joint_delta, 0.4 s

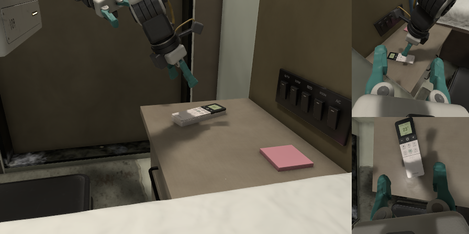R joints -46 53 -17 104 -42 -6 -117, 483 59 123, 46 16 -88, 33 -94 0, 70. L joints 84 43 44 142 71 44 -11, 364 177 266, 58 -75 -33, -81 -46 -37, 72. Torso joints 429. Camera 288 -645 334, 23 89 -40, 97 -24 1

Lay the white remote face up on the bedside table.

done
